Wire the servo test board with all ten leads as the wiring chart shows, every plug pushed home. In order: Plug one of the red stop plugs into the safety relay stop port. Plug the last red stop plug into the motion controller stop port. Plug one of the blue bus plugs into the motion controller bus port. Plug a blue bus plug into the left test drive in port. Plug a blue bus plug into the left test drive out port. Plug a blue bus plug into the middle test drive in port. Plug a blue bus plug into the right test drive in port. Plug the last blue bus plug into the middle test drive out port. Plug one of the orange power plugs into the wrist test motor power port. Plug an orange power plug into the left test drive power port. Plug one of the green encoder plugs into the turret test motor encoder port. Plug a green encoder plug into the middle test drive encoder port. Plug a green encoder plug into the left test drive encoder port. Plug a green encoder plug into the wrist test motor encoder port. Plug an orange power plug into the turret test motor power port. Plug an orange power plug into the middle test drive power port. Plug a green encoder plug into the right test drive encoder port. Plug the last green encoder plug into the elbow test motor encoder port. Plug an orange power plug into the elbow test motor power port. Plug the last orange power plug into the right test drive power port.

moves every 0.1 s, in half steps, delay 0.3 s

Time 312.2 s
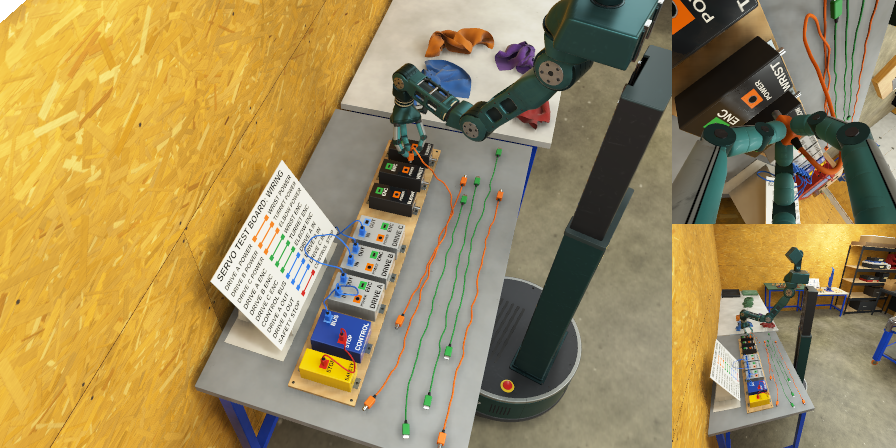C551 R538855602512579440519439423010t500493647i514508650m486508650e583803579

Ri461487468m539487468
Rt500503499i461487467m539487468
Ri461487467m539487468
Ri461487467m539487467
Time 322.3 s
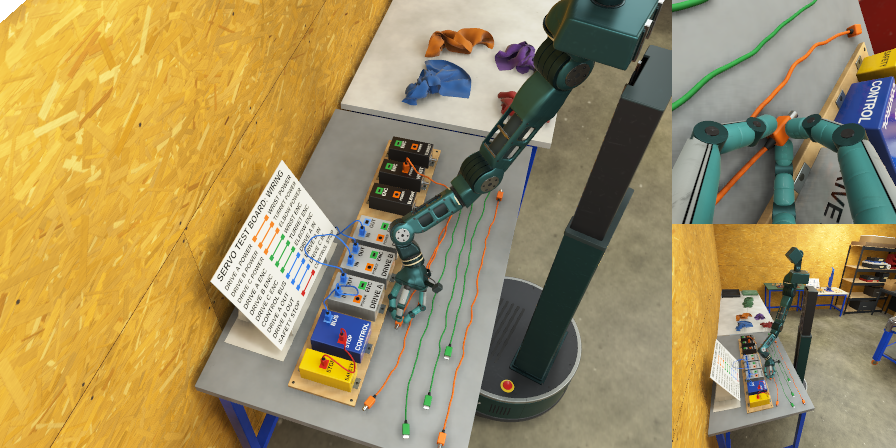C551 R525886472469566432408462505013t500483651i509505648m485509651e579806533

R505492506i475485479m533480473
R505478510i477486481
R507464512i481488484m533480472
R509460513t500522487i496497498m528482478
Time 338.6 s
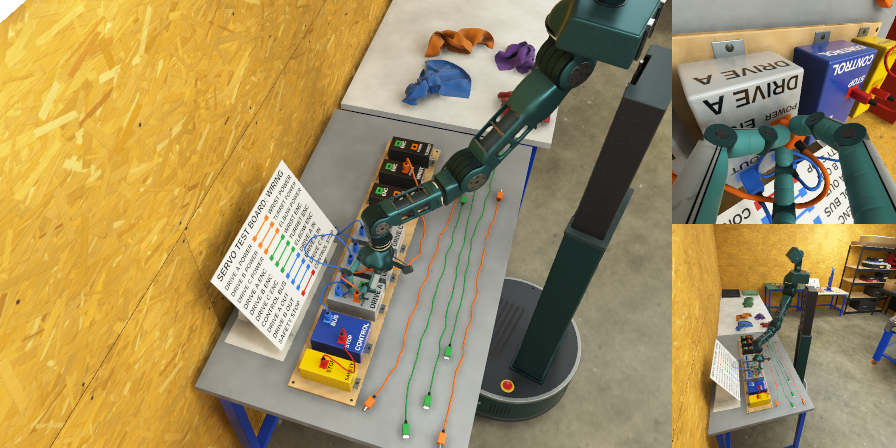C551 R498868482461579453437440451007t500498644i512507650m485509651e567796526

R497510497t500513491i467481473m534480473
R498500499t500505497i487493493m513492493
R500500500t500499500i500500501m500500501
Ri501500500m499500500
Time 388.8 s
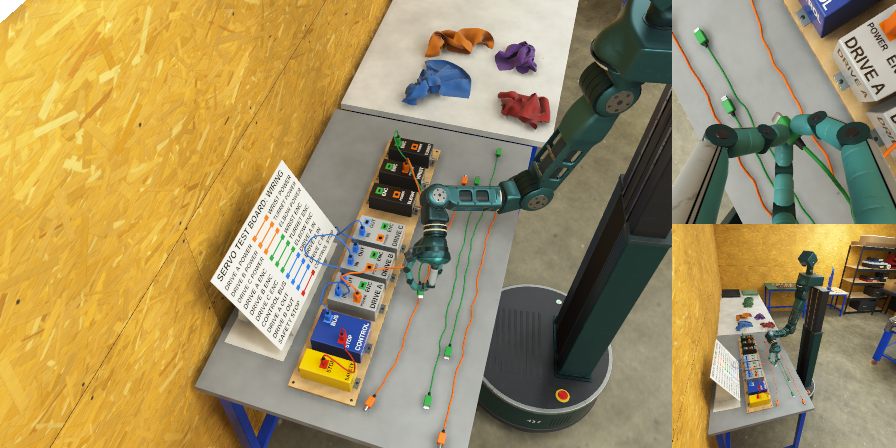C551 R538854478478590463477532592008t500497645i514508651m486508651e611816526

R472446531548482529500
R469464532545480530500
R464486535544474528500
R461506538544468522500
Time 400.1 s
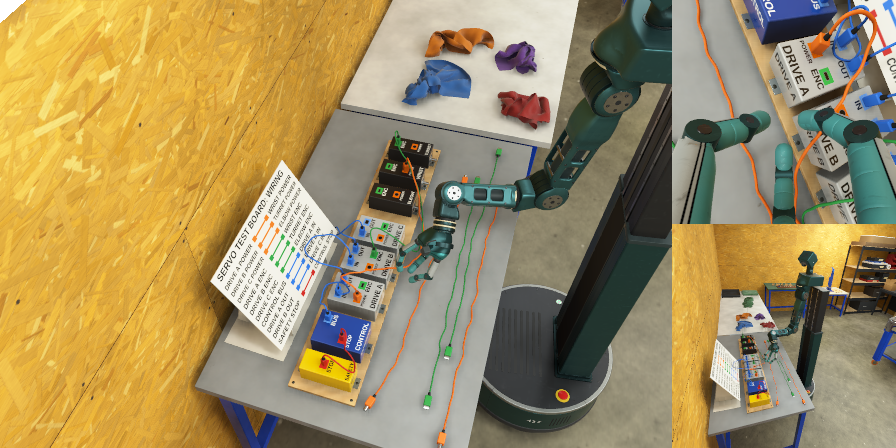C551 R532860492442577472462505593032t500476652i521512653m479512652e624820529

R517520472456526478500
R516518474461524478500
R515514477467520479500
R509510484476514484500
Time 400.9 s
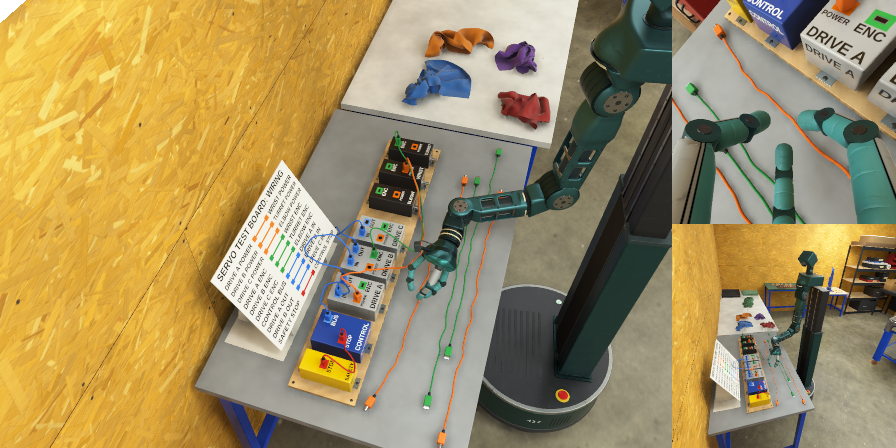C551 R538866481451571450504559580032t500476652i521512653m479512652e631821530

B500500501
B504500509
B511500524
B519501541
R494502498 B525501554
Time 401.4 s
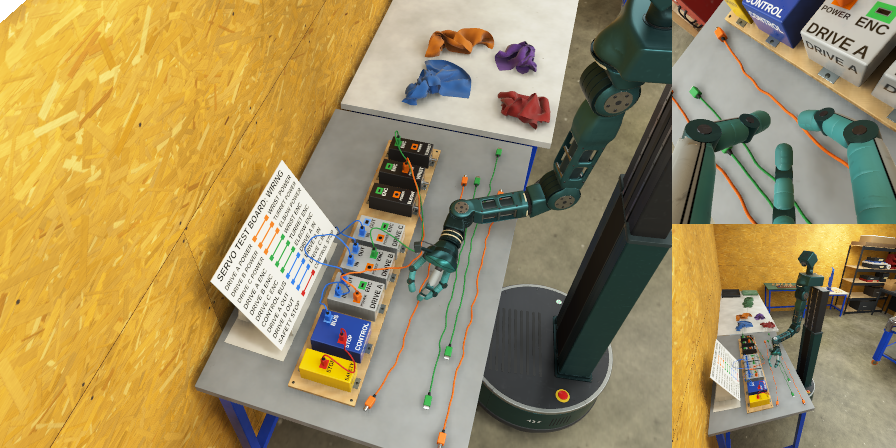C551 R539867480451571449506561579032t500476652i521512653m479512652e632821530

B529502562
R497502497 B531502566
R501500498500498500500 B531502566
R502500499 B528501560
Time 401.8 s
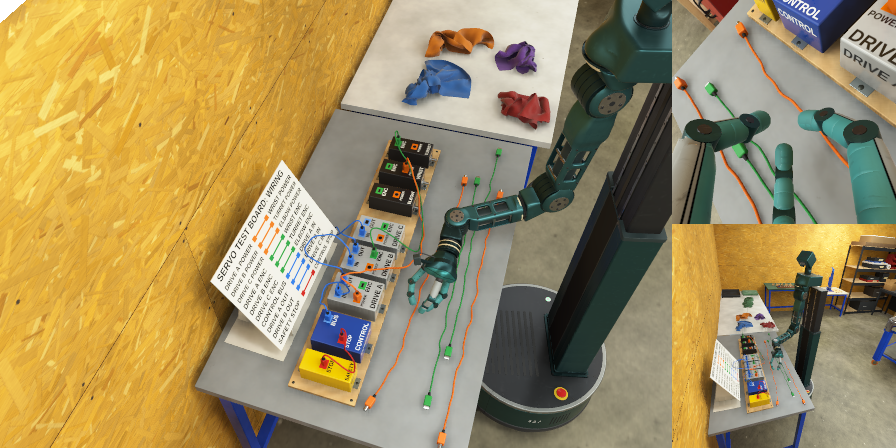C551 R538867468457571444496561579032t500476652i521512653m479512652e625821527

B523501552
B516501538
B509500522
R503498503
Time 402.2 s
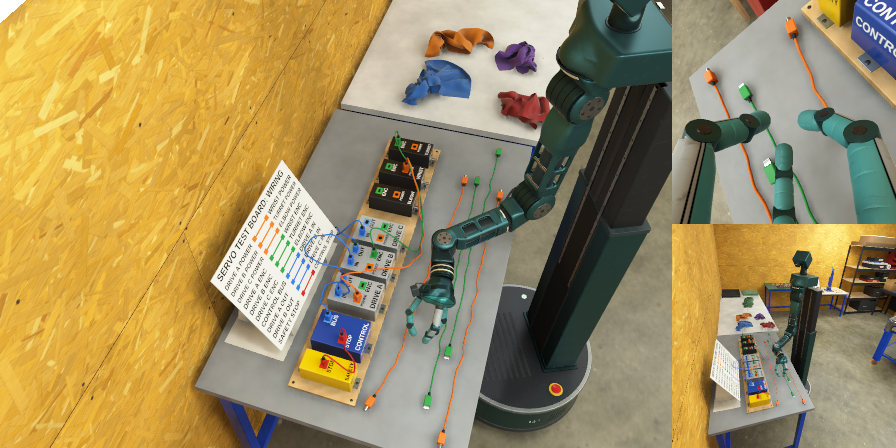C551 R538867446469571437481561577032t500476652i521512653m479512652e612821521

R503496505
hold
R500500500500502500500
hold
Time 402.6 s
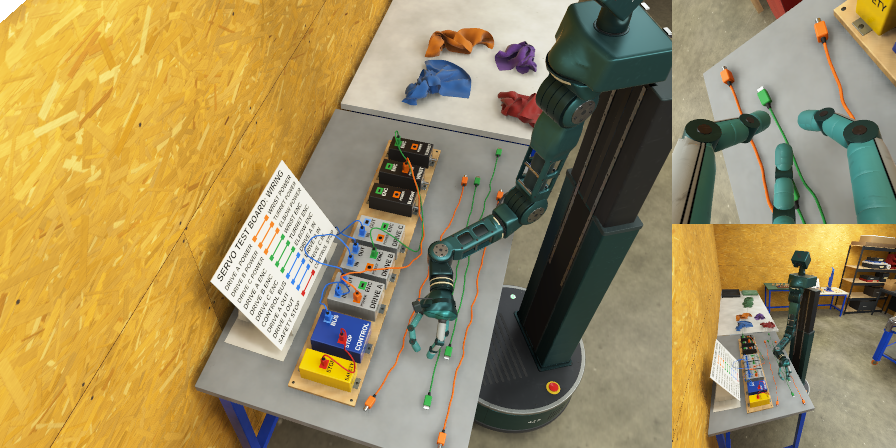C551 R540867438474571435475561576032t500476652i521512653m479512652e608821519

hold
hold
hold
R502500494497504495500
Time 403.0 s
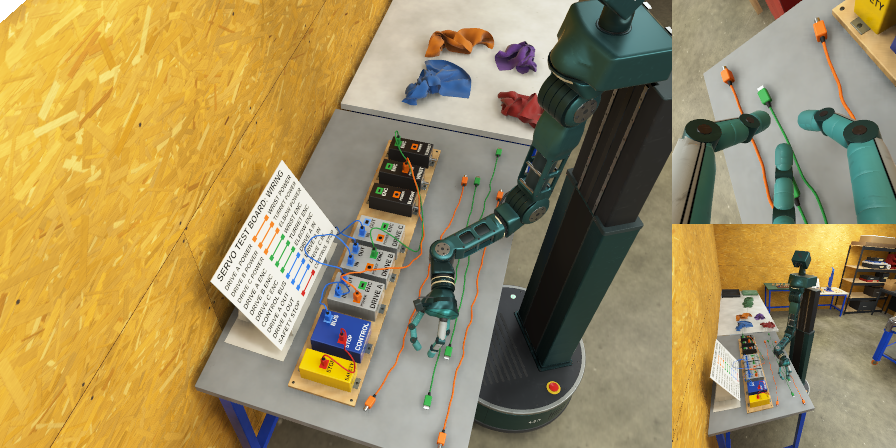C551 R540867439473571435476561576032t500476652i521512653m479512652e608821519

R501500484493508489500
R501502469488512484500
R501506456484518476500
R503518449484522470500
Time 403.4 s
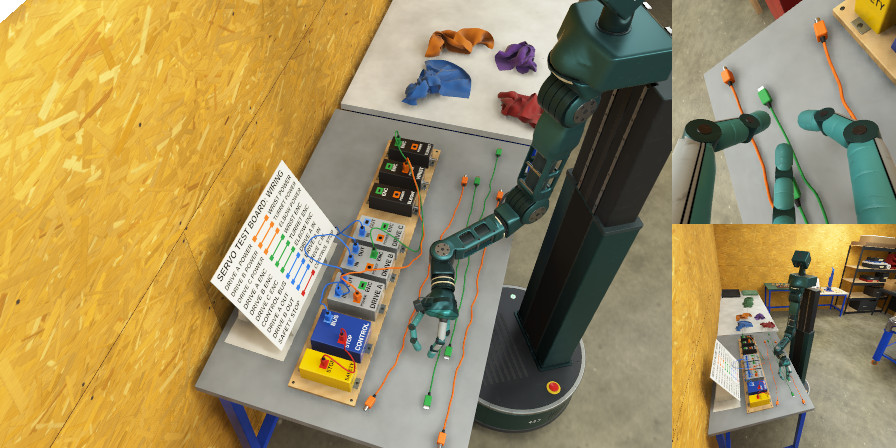C551 R540867438474571435478561576032t500476652i521512653m479512652e608821519

R504530447487524467500
R506538454492520472500
R504540466496516478500
R504534480500510485500
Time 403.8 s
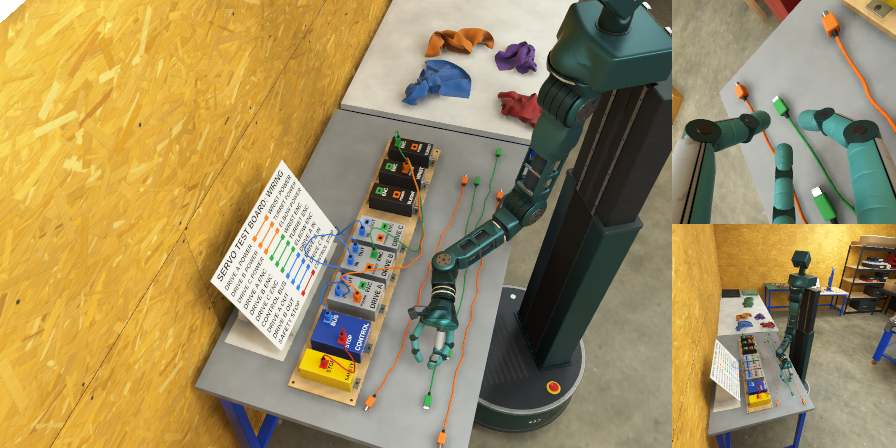C551 R541869429477568431498571571032t500476652i521512653m479512652e606820516

R503524490502504494500
R501510496502502499500
hold
hold
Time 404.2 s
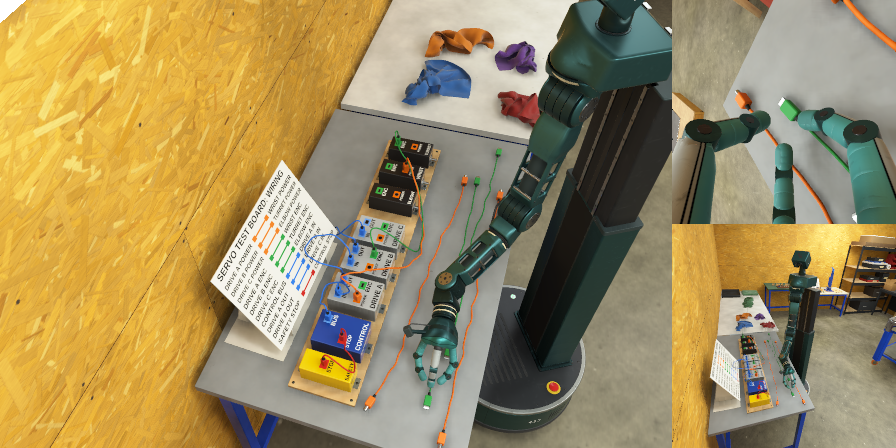C551 R542877422481570431519572567032t500476652i521512653m479512652e602819511

hold
R497504495
R495510488
R494516479
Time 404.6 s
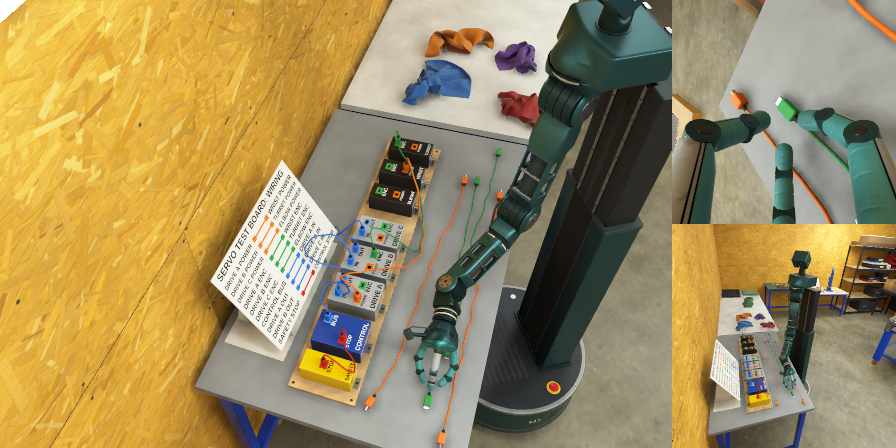C551 R542878421481571432520571568032t500476652i521512653m479512652e601819510

R492520472
R491524474
R492522479
R496516486
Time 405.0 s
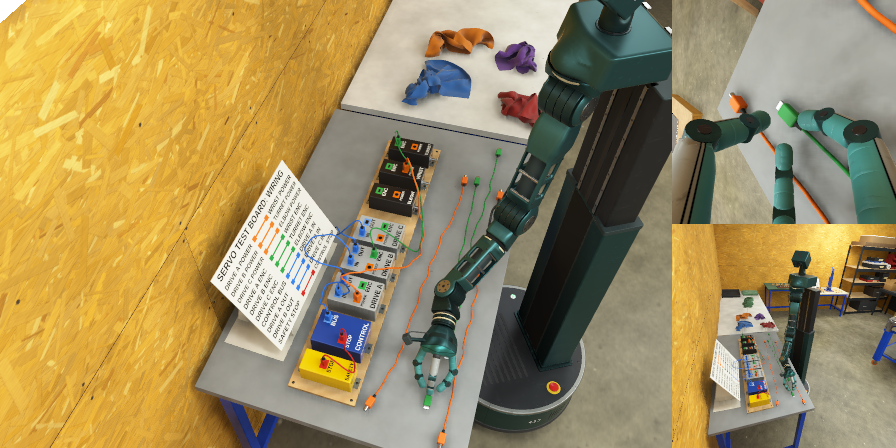C551 R541881417481571432520571568032t500476652i521512653m479512652e597817506

R498510493t500502500i497498500m502499500
R499506498t500505500i495497500m503498500
R500504500m503498500
R500506500m503498500
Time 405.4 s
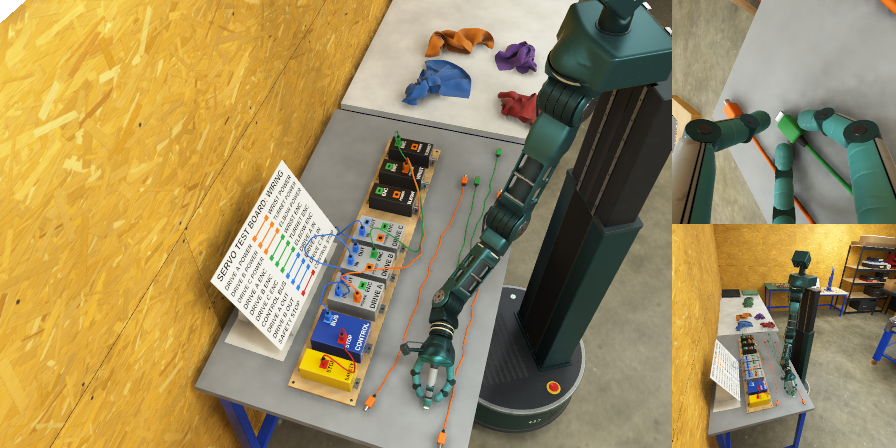C551 R540885414481571432519571568032t500476652i521512653m479512652e592815501

R500506500t500502499i496498498m503498499
Rt500507497i490494495m509495496
R500504500502502501500t500512494i484491491m515491492
Rt500514493i480489488m518489489
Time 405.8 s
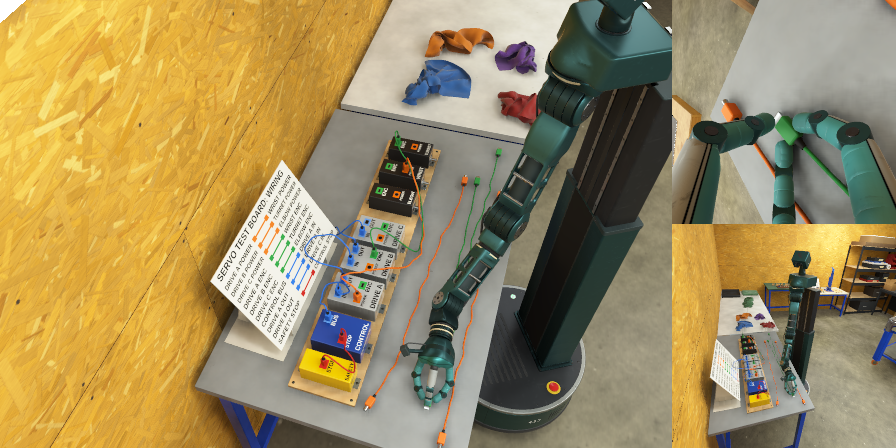C551 R540886414481570432519571568022t500481652i516509652m483510652e591814499

Rt500506497i484491491m514492492
Rt500503499i482490489m517490490
Rt500501500i481489488m518490490
hold
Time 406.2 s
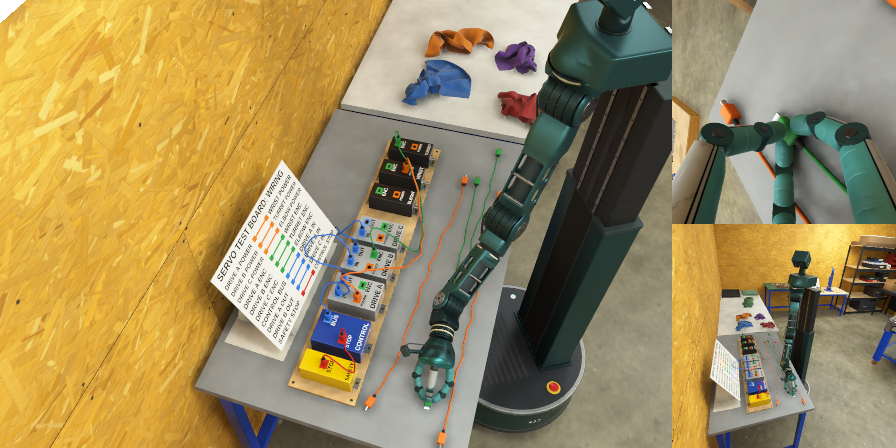C551 R540886414480571432520571568010t500495646i514508651m485509651e591814499

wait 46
R499498502
R501492504
R503480505
R502464507
R503458511
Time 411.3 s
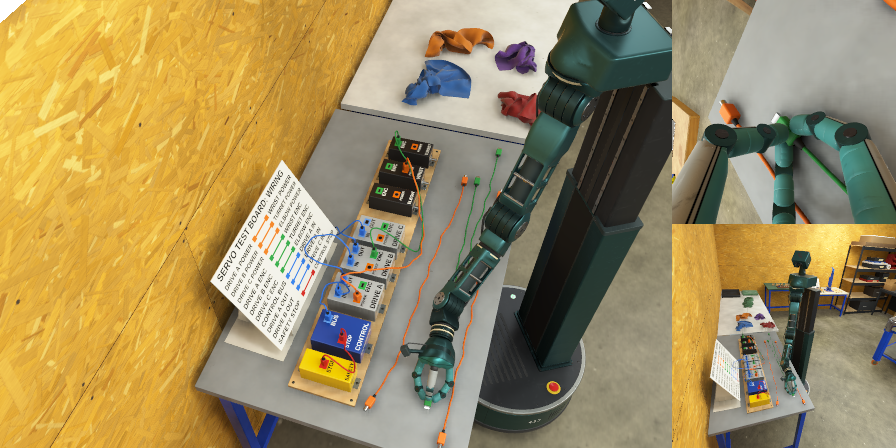C551 R540886414480571433520570568009t500496645i513508651m485509651e591814499

R504458514
R503464511
R501472509
R501484504
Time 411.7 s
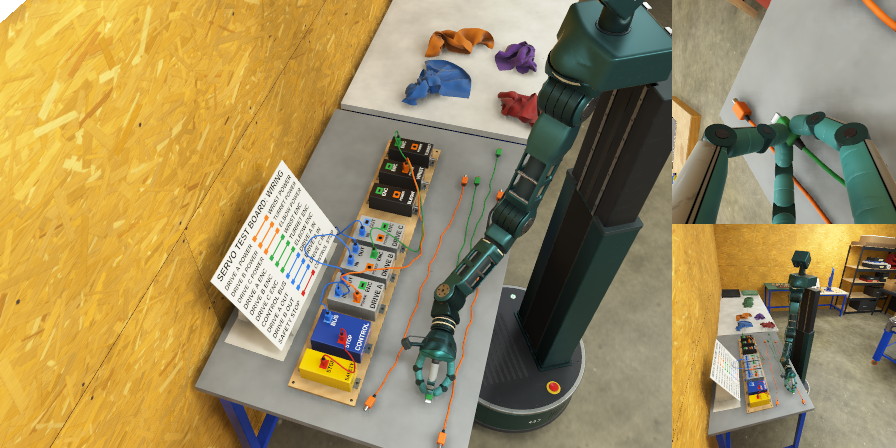C551 R540879416480571433520570568008t500496645i513508651m485509651e597817505

hold
hold
hold
hold
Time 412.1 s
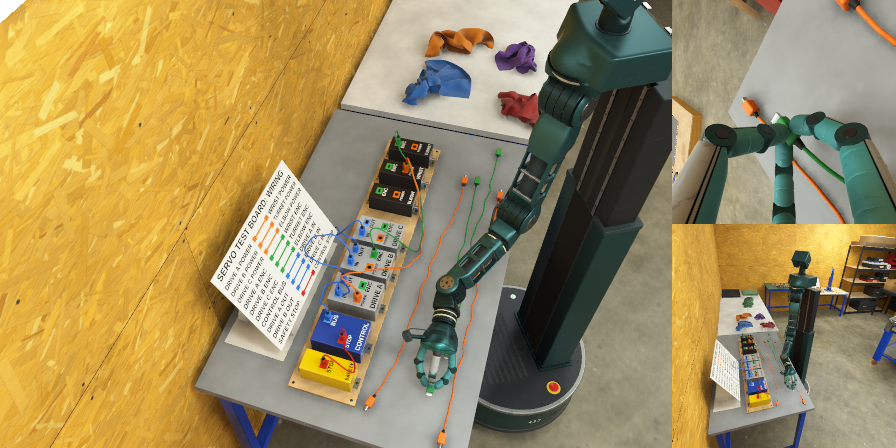C551 R541874418480571433520570568008t500496645i513508651m485509651e601819509

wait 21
R499488502501494504500
R499476502502488507500
R496456505505480512500
R495436509509472517500
R494416513516464522500
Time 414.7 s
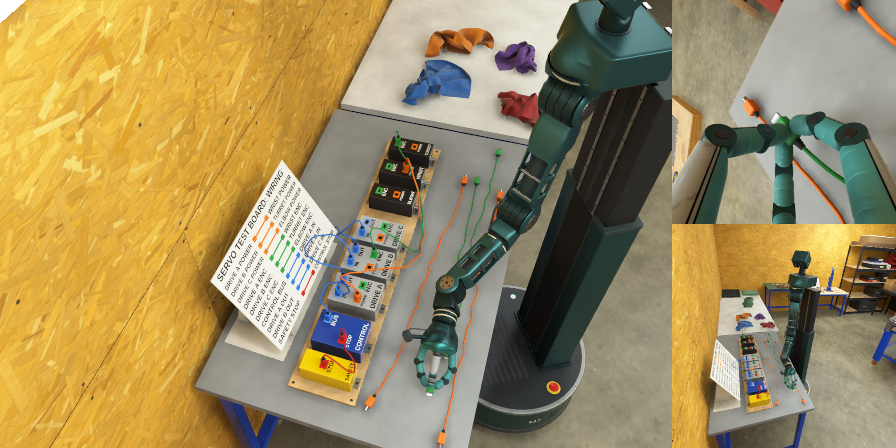C551 R541873418480571432518571569008t500496645i513508651m485509651e601819509

R493404515524458524500
R491396516530458524500
R490392520537462524500
R486402531543466524500
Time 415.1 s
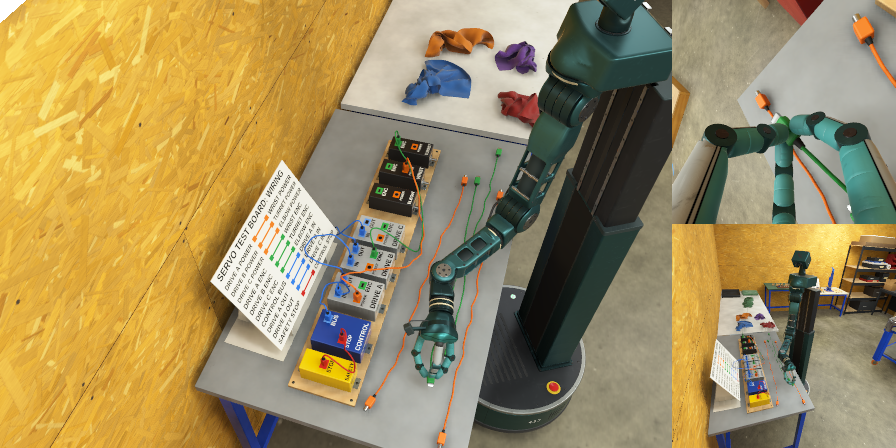C551 R540860419484573434495567574008t500496645i513508651m485509651e600819510

R482418545547470523500
R474440563549476523500
R468464576551480526500
R459488586552482528500
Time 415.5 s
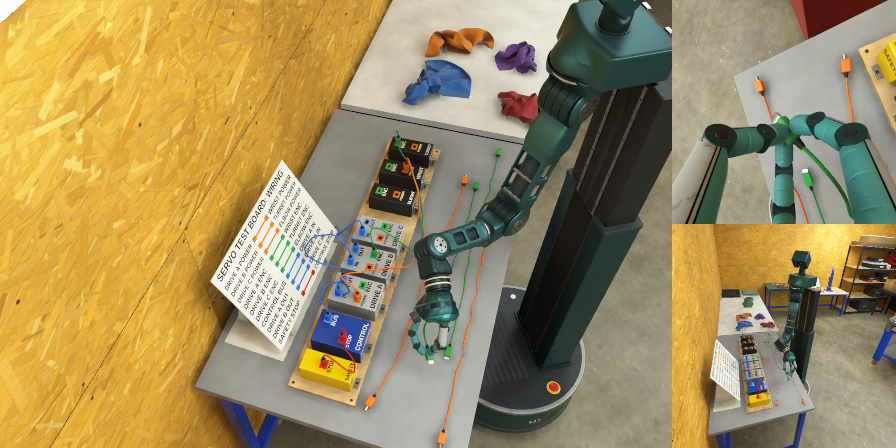C551 R538839425486586450463542583008t500496645i513508651m485509651e591816505

R454506590551482532500
R448520589548480534500
R443530583546478533500
R441536578546474533500
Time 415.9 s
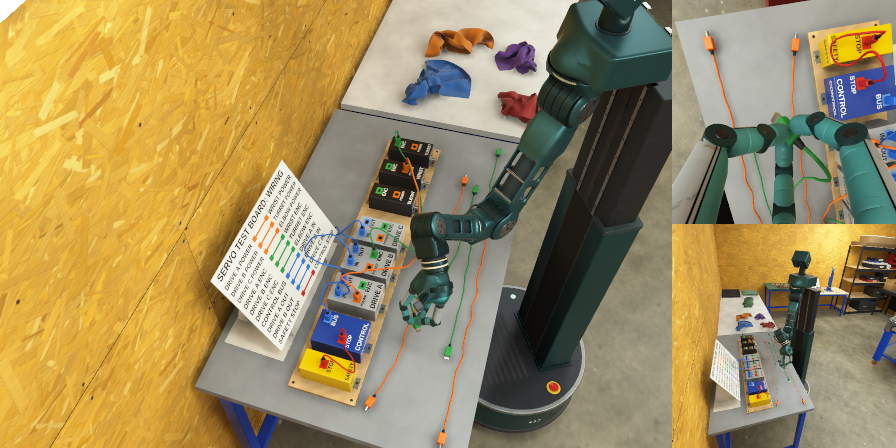C551 R531831441473594480446502584008t500496645i513508651m485509651e583811500

R442538572545470530500
R446538567547466525500
R450536562547466518500
R458536556542468513500
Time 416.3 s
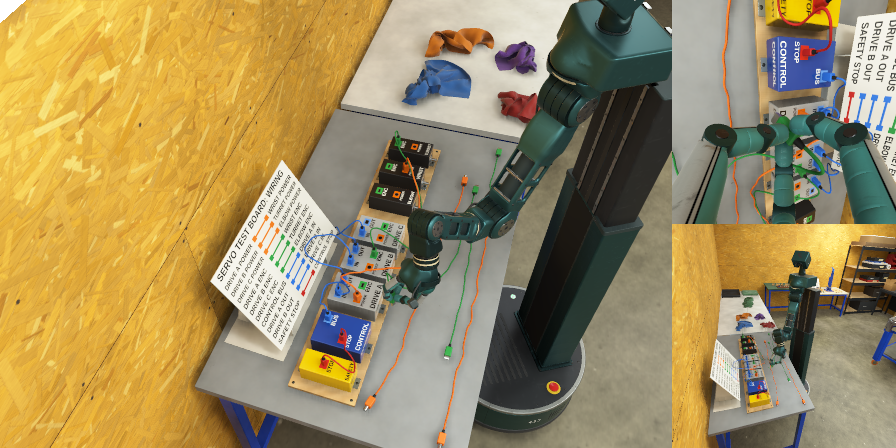C551 R518836460451587506439462569008t500496645i513508651m485509651e583812501

R465538552535474509500
R475542547524482505500
R485544543512490502500
R492544541506496502500
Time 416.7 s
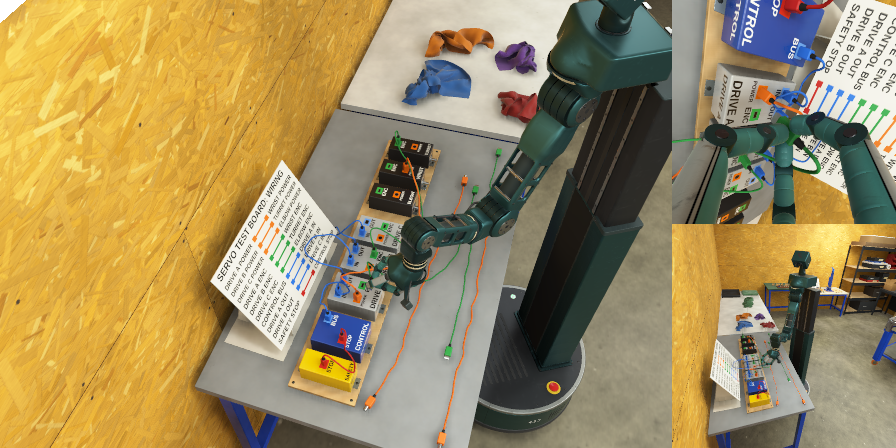C551 R507843474436575519434435538008t500496645i513508651m485509651e584812503

R495542538
R497538530500500500500
R497532522
R500522515
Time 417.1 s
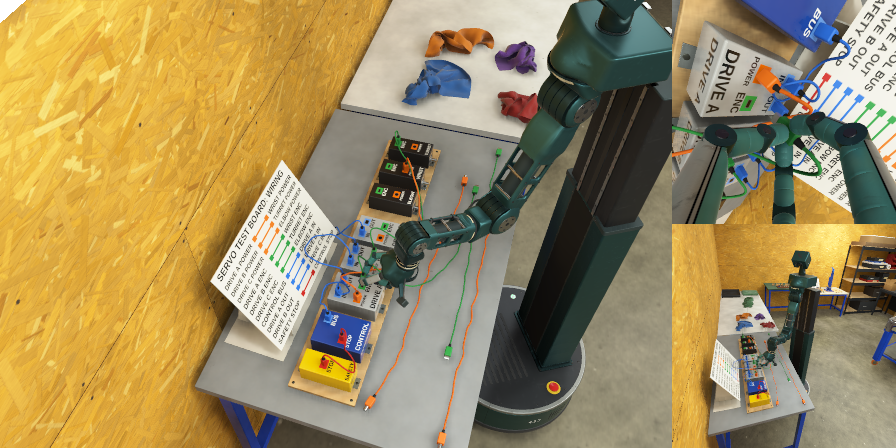C551 R502852484433571522433429524008t500496645i513508651m485509651e586814506

R500512508
R499504502
R500502500
hold
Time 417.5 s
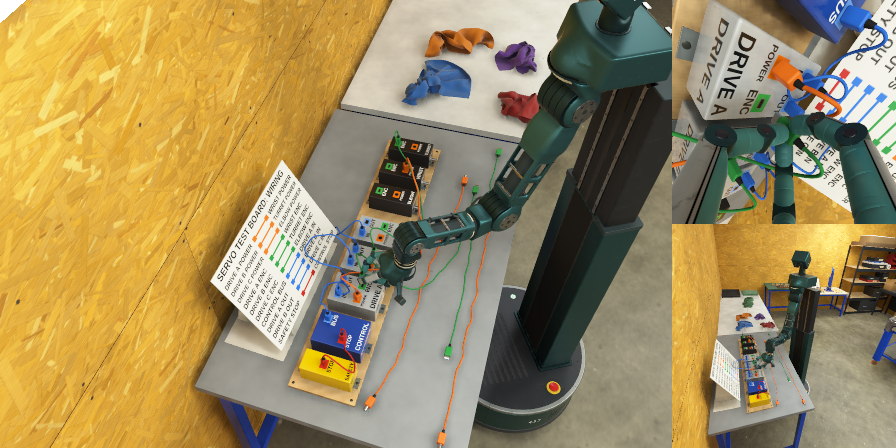C551 R502859489433571522433429524008t500496645i513508651m485509651e588815509

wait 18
R500502500
R500506500
R500512500502502501500
R502518501504502501500
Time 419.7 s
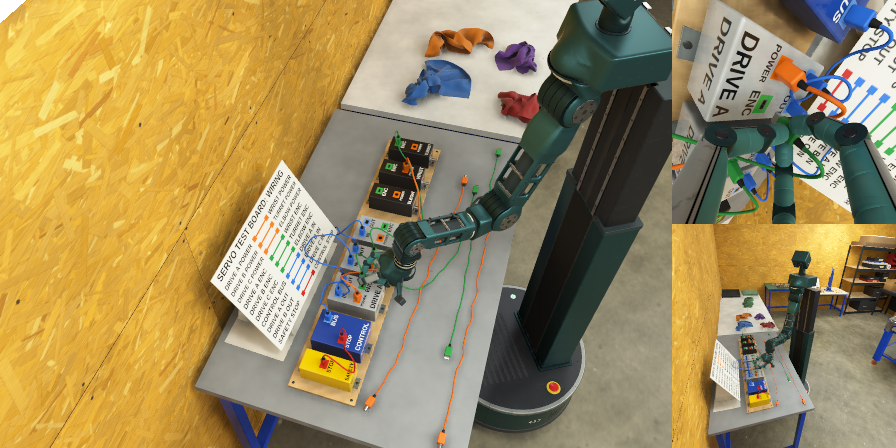C551 R502860490433571522433429524008t500496645i513508651m485509651e588815509

R502518499
R501518498
R500514500
R500512500
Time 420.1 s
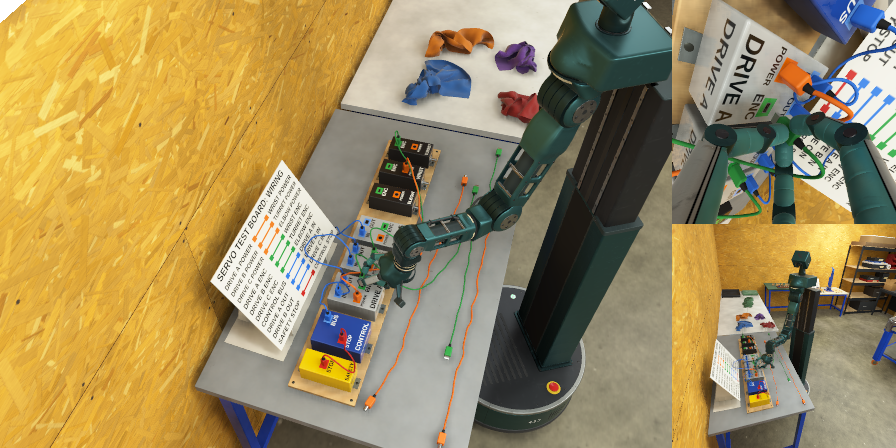C551 R502862490433570523434429523008t500496645i513508651m485509651e588815509

hold
R500506500
hold
hold
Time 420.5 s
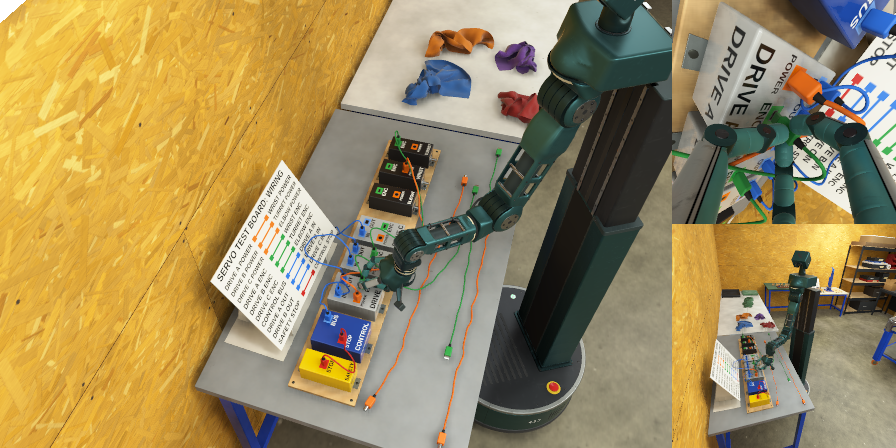C551 R502865490432570523434429523008t500496645i513508651m485509651e588815509

hold
hold
hold
hold
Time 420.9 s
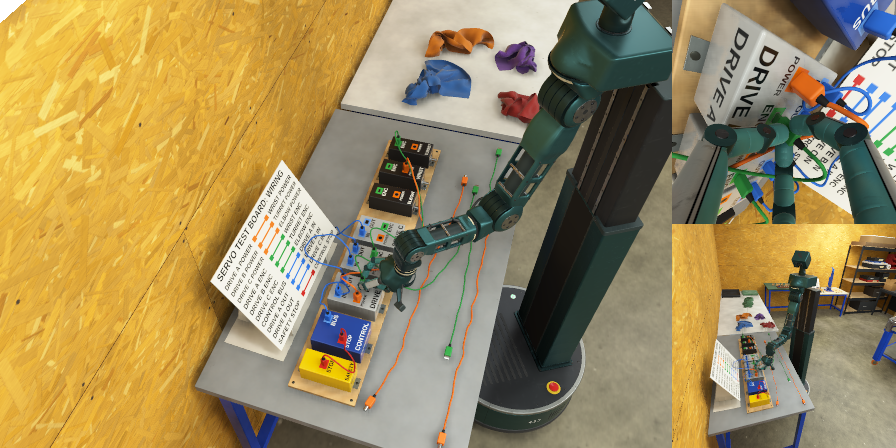C551 R502866490432570523434428523008t500496645i513508651m485509651e588815509

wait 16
R500504500t500507495i473485480m526485481
R500506500498502499500t500509494i471483478m529483479
R499510502i471483477
R499516502t500503498m529483479
R499520502t500502499
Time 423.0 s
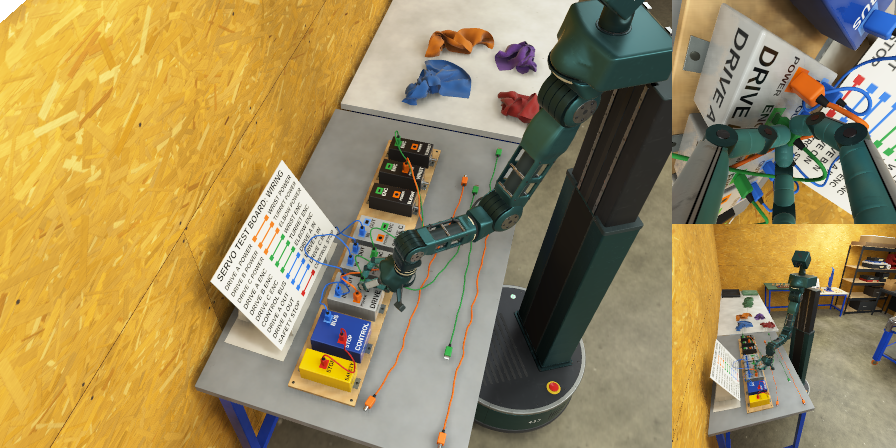C551 R502866490432570523434428523005t500500643i513507651m485509650e588816509

R499522502
R499522502
R498522501
Rt500501500
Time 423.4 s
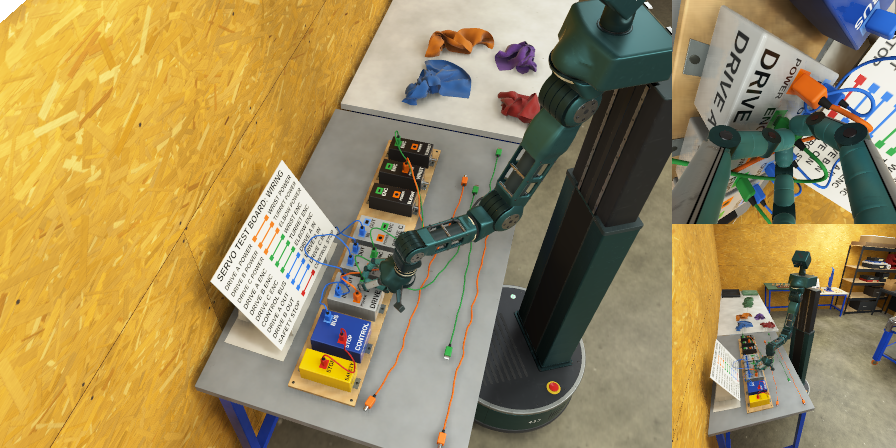C551 R502867490432569523435428524007t500502641i513507651m485509650e588815509

hold
Ri470483477
Ri470483477
R498514501i477487484m523487485
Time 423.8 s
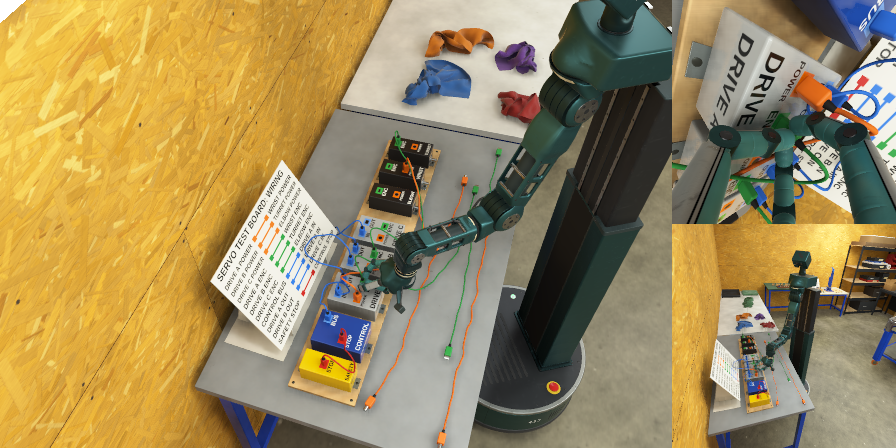C551 R502868490432569523435428524007t500502641i513507650m485509650e588815509

R499508502t500501500i491495496m509495496
R499500502t500499500i501500500m500500501
R499500502m499500500
Rt500497500i501500499m499501499
Rt500497500i501501499m499501499
R500498500t500491503i504502500m496502500
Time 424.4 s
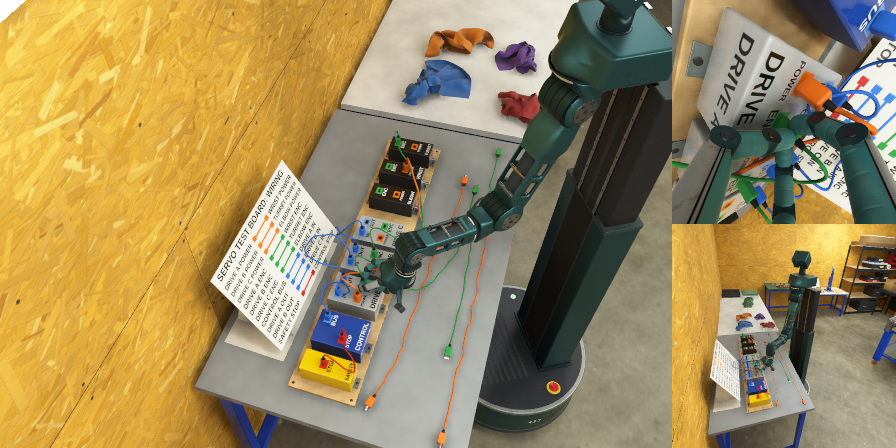C551 R502868490432570523434428524008t500502641i514508651m484509651e589816509

R502494499t500485507i505503501m494503501
R507488498t500483509i505503502m496503502
R514480496t500486507m499501502
R517470493t500491504i501501501m501499501
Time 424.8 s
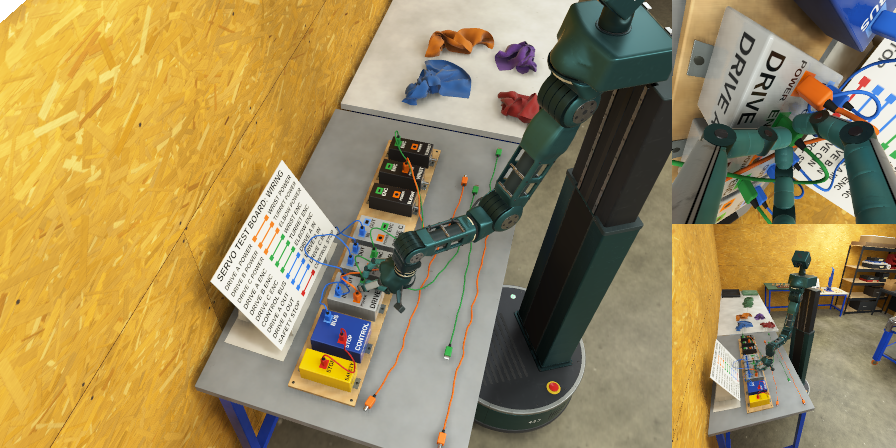C551 R502868490433570523434429524012t500497642i517510651m482511650e588816509

R519466493t500495502
R519468493
R514476494
R509484497t500499500
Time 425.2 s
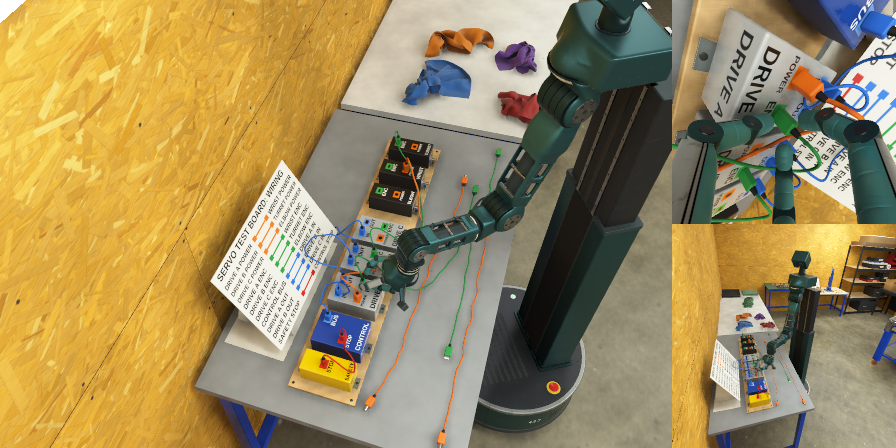C551 R504864489433570523434429524031t500479651i521512652m478513653e590816510

R504492499
hold
hold
R508498507494506500500
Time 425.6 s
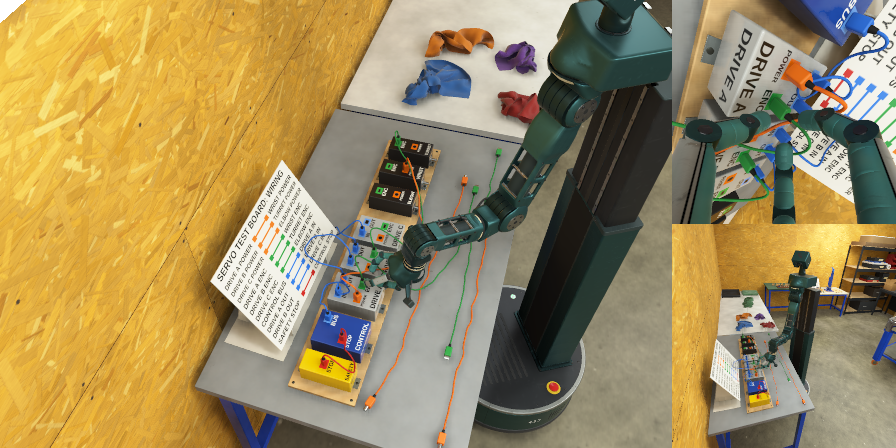C551 R508858488433570523434429524032t500476652i521512653m479512652e592817510

R518494516487512500500
R530488532479520502500
R541484544470528501500
R551484558462536501500
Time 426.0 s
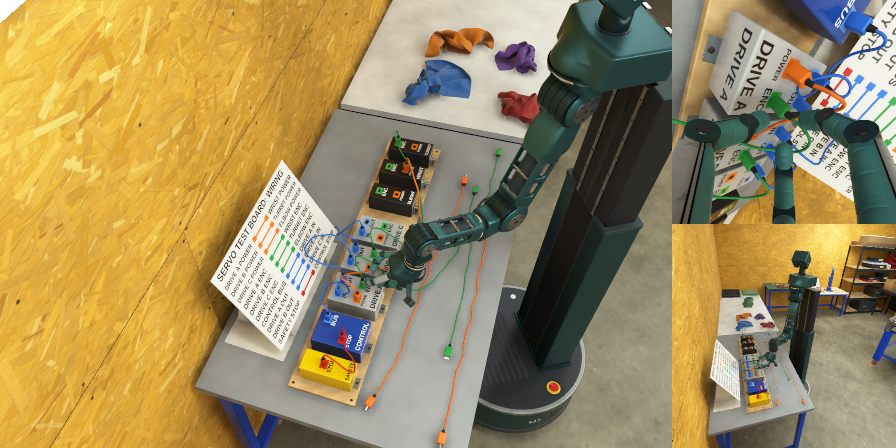C551 R508858488433571523434429526032t500476652i521512653m479512652e593817510

R555486565460542502500
R554488571460544502500
R551492572460546502500
R545496572461546503500
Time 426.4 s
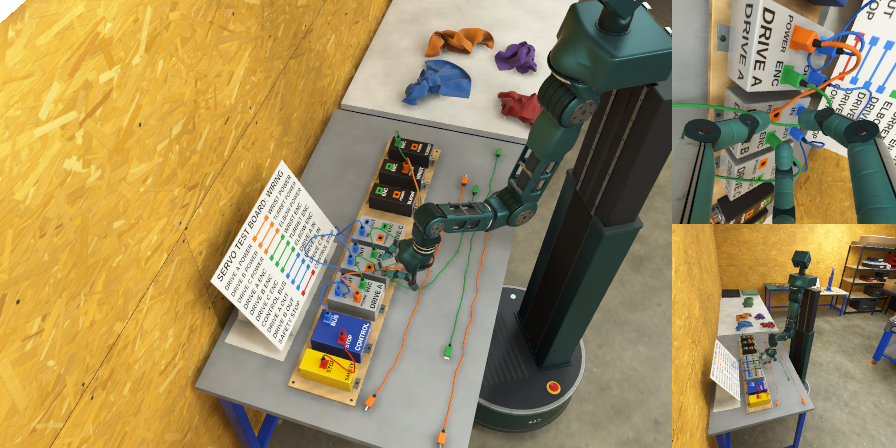C551 R517855497437575521442437553032t500476652i521512653m479512652e602820517

R542500574464548502500
R540502575466548502500
R540504575466548502500
R539504572467550505500
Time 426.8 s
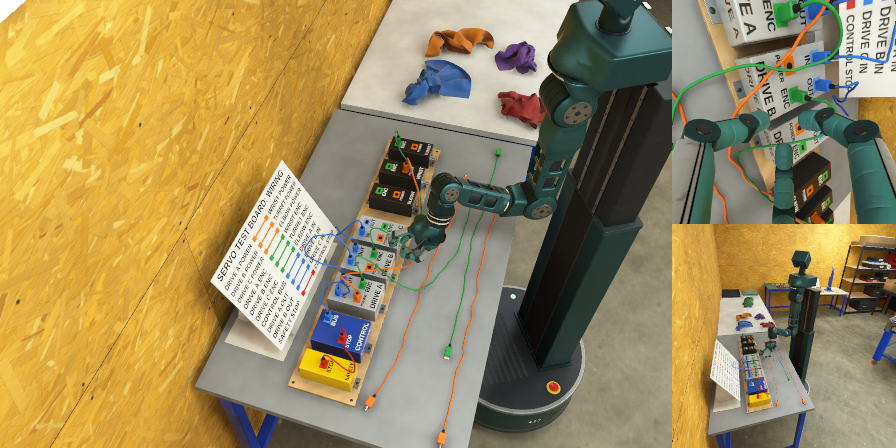C551 R528853512443580517467458584032t500476652i521512653m479512652e617821523

R537506570469552505500
R538508568471552506500
R536510567473552506500
R537510564474552509500
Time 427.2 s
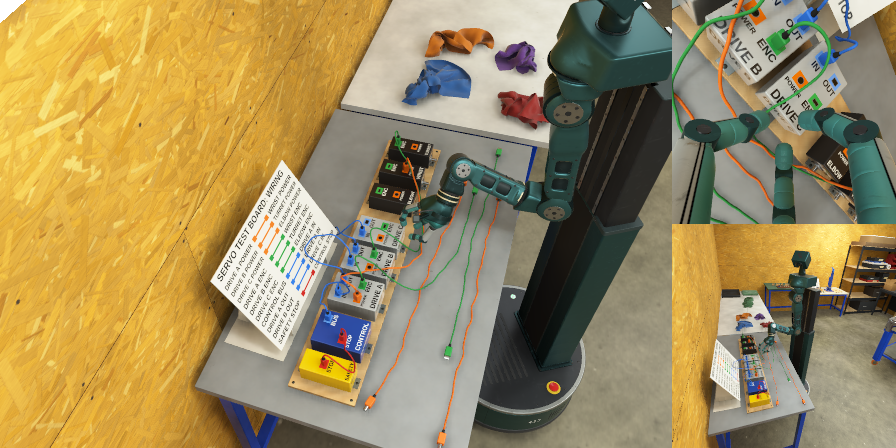C551 R536854528447584515500482598032t500476652i521512653m479512652e628820519

R538512562476554509500
R539512558479556513500
R540510554481554515500
R541510552483554516500
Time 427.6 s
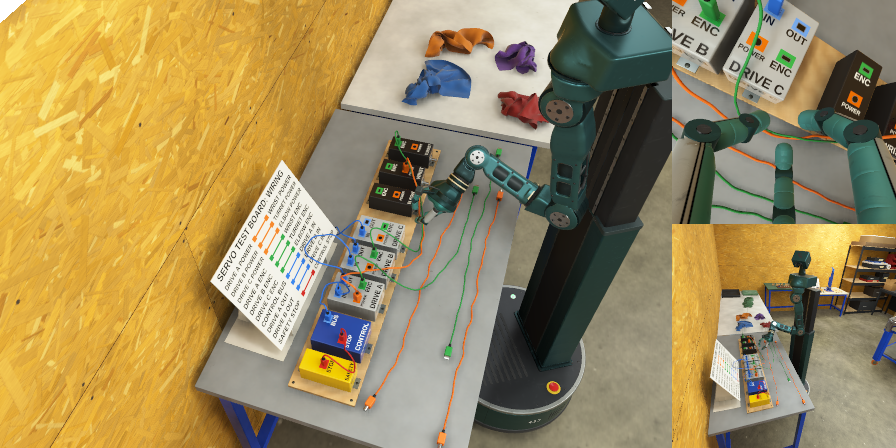C551 R544855542449585516538505593032t500476652i521512653m479512652e632819511

R541512550483556516500
R540512548485556516500
R540510548487556517500
R542510546488556517500
